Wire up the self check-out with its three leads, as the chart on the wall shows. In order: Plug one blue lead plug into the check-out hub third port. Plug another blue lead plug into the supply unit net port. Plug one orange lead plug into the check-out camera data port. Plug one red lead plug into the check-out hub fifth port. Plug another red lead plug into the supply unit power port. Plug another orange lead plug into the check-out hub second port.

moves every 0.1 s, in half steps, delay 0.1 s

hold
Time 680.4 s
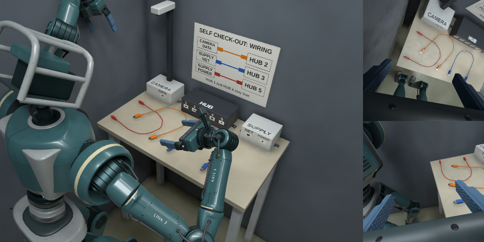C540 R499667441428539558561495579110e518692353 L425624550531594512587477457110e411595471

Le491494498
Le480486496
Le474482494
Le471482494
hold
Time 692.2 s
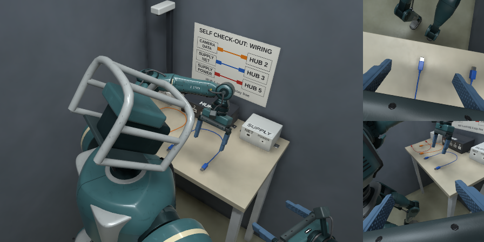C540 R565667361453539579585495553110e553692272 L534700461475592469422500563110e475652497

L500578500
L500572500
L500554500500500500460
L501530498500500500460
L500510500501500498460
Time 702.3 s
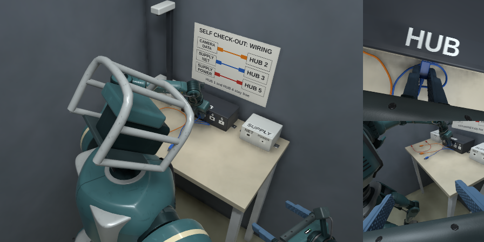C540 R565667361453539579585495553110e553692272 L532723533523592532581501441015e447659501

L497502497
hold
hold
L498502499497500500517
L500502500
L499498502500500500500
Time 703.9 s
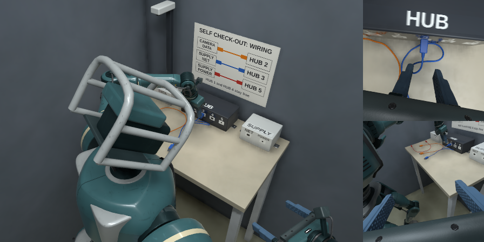C540 R565667361453539579585495553110e553692272 L524713523522596519570499428036e438657501

L469500456483530512500
L469500456483530512500
L467500458483530512500
L466498456483530512500
L465500458483530512500
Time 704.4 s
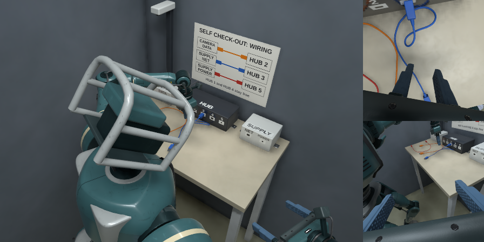C540 R565667361453539579585495553110e553692272 L515712511514599498547491412036e434657500

Re500500500 L466502459483530512500e496494499
L468504461484530513500
L468508461484530513500
L468514461483530512500
L468518463483530512500
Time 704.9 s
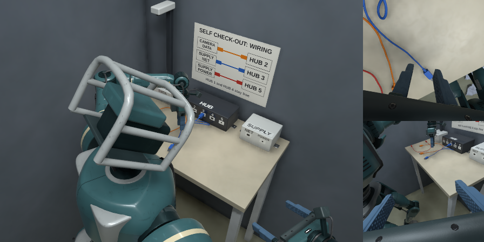C540 R565667361453539579585495553110e553692272 L506713499499598480521480404036e432657499

L470518465484528510500
L474516468485526509500
L478514474488522508500
L482510480491516508500
L489506488493516502500
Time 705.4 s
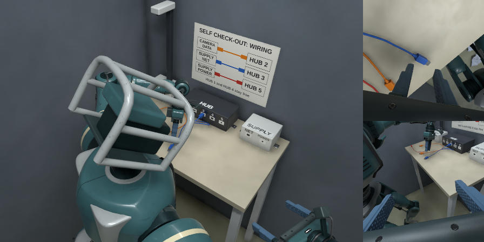C540 R565667361453539579585495553110e553692272 L498718490484593468499467406036e433658500

L495504496489546485500
L498500499483578473500
L500500500481592466500
L500500500481596464500
L500500500480596465500e499498502
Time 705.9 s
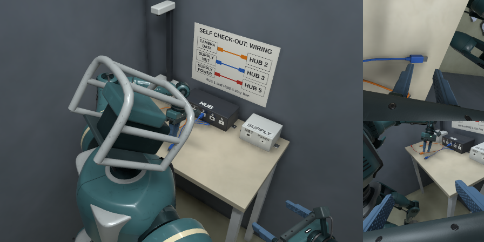C540 R565667361453539579585495553110e553692272 L497718488480592466446461426036e434659500

L500500500480596465500
L502500501480596465500
L500500500480596465500
L500500500481596464500
L500500500481588466500
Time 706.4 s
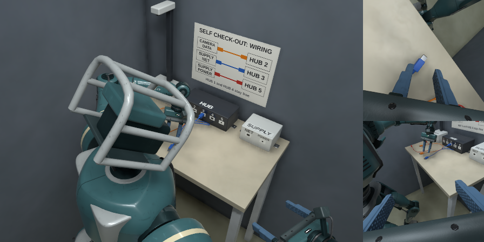C540 R565667361453539579585495553110e553692272 L497718488480592466402482509036e434660500

L500500500488554480500
hold
L500500500500504500500
hold
hold
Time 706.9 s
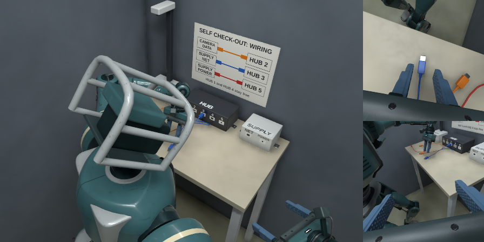C540 R565667361453539579585495553110e553692272 L497718488480592466413500550036e434660500

L500512500500496500492e499496502
L500526500500492500500e497496500
L500540500500490500500
L500550497500490500500
L500546497
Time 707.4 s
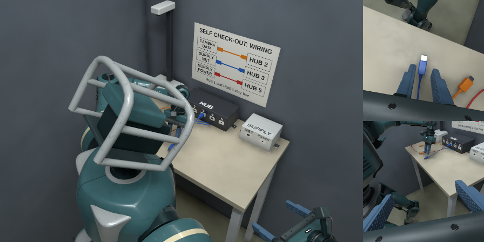C540 R565667361453539579585495553110e553692272 L497724488481592465411500546028e434660500

L500536500500496500500
L500522500
L500512500
hold
hold
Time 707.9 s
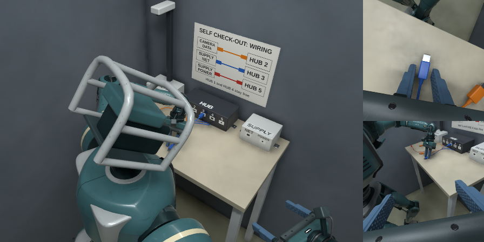C540 R565667361453539579585495553110e553692272 L497732488483592464410499543028e434662500

L500504500500500497472
hold
hold
hold
hold
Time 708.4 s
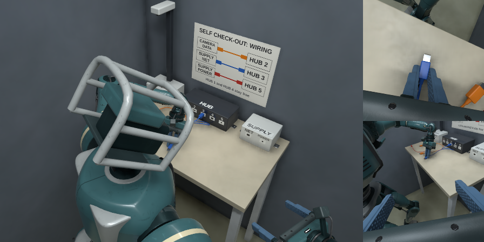C540 R565667361453539579585495553110e553692272 L496732488483592464410500543015e434662500

L501504498500500500500
hold
hold
L501496498
L501488498498498499500
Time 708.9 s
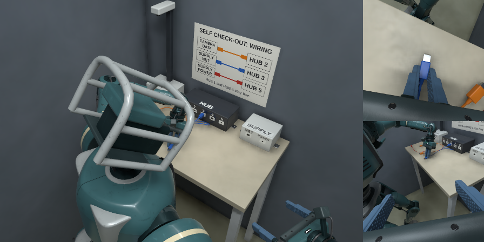C540 R565667361453539579585495553110e553692272 L497732488483592465410499543015e434662500

L503478500500492500500
L503470500500486500500
L503464500500478500500
L507462498500472500500
L513464497499468502500
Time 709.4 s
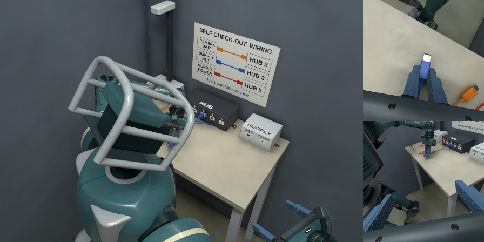C540 R565667361453539579585495553110e553692272 L497726488487592463405500533015e431661499

L517466498497464500500
L521466499498464499500
L523466498500464500500
L525468498500464500500
L525470498500464500500
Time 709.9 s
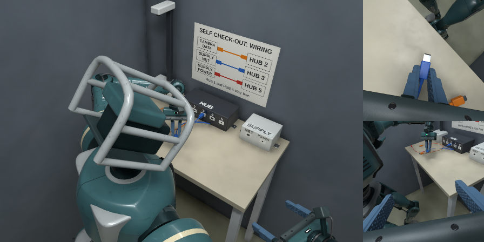C540 R565667361453539579585495553110e553692272 L502716487500592460400500500015e428659498

L528476497500464500500
L531482497500464500500
L535488498498464499500
L538492498498464499500
L538496498500464500500
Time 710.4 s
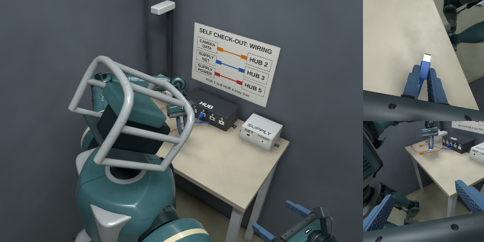C540 R565667361453539579585495553110e553692272 L511710487514592463406500465015e429659499

L541498497500464500500
L541500497500464500500e516494506
L541500497500464500500e516494506
L541500497501464498500e519498502
L541500497500464500500e520500504
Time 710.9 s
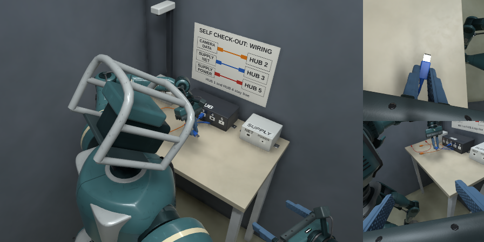C540 R565667361453539579585495553110e552691272 L522709486525592470424500435015e433658500

L541500497498464499500e523498503
L540500499498464499500e523498503
L540500499500464500500e526496500
L540500499500464500500
L540498499500464500500
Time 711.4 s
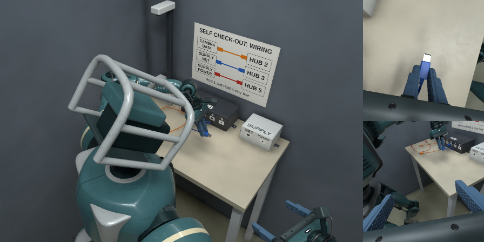C540 R565667361453539579585495553110e552691272 L533710486534592480451500413015e440657501

L540498499500464500500
L540500499500464500500
L537500499500464500500
L537500499500464500500
L538500498500464500500
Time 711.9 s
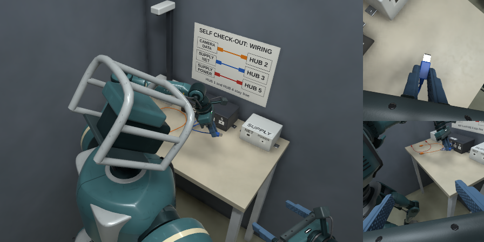C540 R565667361453539579585495553110e552691272 L544710485539592492480500402015e449657501

L538500498500464500500
L537500499500464500500e546490494
L537500499500464500500e543490494
L537498499500464500500e549492491
L537500499500464500500
